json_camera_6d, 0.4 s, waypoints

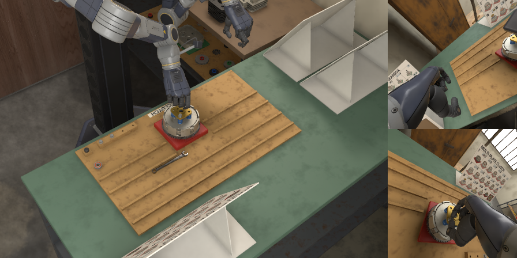R -40 -79 1631, -2 67 74, 36 70 -62, 0, tips 18 35 105, 19 56 108, 7 45 63, -10 43 56, -22 42 51. L 142 -302 1706, -3 65 76, -62 -61 50, 24, tips 16 -20 106, 16 -74 108, 6 -44 74, -10 -40 66, -22 -39 59. Base. Camera 1303, 3 -65 -76
{"right": {"position": [-0.040, -0.079, 1.631], "rotation": [0.933, -0.254, 0.255, 0.359, 0.698, -0.619], "gripper": 0.000, "thumb": [0.018, 0.035, 0.105], "index": [0.019, 0.056, 0.108], "middle": [0.007, 0.045, 0.063], "ring": [-0.010, 0.043, 0.056], "little": [-0.022, 0.042, 0.051]}, "left": {"position": [0.142, -0.302, 1.706], "rotation": [-0.787, 0.451, -0.421, -0.616, -0.613, 0.495], "gripper": 0.024, "thumb": [0.016, -0.020, 0.106], "index": [0.016, -0.074, 0.108], "middle": [0.006, -0.044, 0.074], "ring": [-0.010, -0.040, 0.066], "little": [-0.022, -0.039, 0.059]}, "base": [0.000, 0.000, 0.000]}

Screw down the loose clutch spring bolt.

{"right": {"position": [-0.041, -0.081, 1.633], "rotation": [0.980, 0.171, -0.099, -0.193, 0.723, -0.663], "gripper": 0.000, "thumb": [0.018, 0.041, 0.102], "index": [0.021, 0.047, 0.103], "middle": [0.007, 0.045, 0.063], "ring": [-0.010, 0.044, 0.055], "little": [-0.022, 0.042, 0.051]}, "left": {"position": [0.142, -0.302, 1.706], "rotation": [-0.787, 0.452, -0.420, -0.616, -0.612, 0.495], "gripper": 0.024, "thumb": [0.016, -0.020, 0.106], "index": [0.016, -0.074, 0.108], "middle": [0.006, -0.044, 0.074], "ring": [-0.010, -0.041, 0.066], "little": [-0.021, -0.039, 0.060]}, "base": [0.000, 0.000, 0.000]}
